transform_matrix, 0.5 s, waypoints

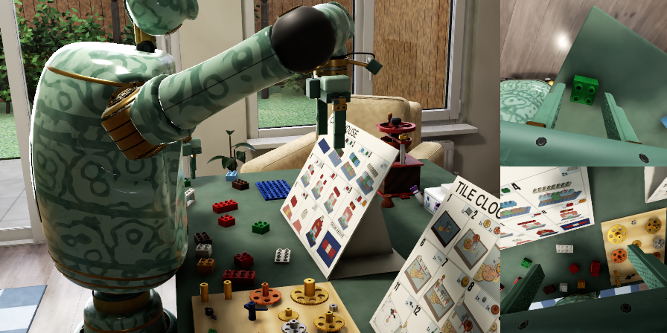R 450 -119 300, 0 0 -100, 0 -100 0, 110. L 165 574 32, -2 0 -100, 96 28 -2, 48. Base. Camera 145 -1202 560, 13 95 -27, 99 -14 -4
right matrix: 1.000 0.000 -0.001 0.450 0.000 -1.000 0.000 -0.119 -0.001 0.000 -1.000 0.300; gripper: 0.110
left matrix: -0.279 0.960 -0.015 0.165 0.960 0.279 -0.002 0.574 0.002 -0.015 -1.000 0.032; gripper: 0.048
base: 0.000 0.000 0.000

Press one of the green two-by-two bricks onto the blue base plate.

left matrix: -0.279 0.960 -0.012 0.165 0.960 0.279 0.004 0.576 0.007 -0.011 -1.000 0.018
